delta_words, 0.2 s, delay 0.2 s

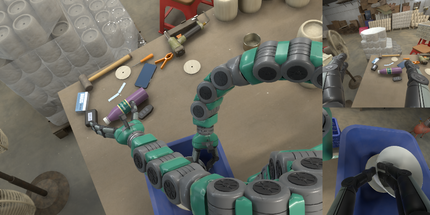R -65 1139 344, -10 74 -66, -95 -27 -16, 0, tips 0 -7 145, 12 9 146, -12 6 147. L -337 877 461, -62 29 73, 79 20 58, 126, tips 0 75 145, 12 -74 147, -12 -74 147. Camera 1332, -18 87 47, 98 20 0

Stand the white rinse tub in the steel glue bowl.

R left 12 down 67 near 20 ccw 1 tipleft 1t500520489i500482491m500481490 L right 0
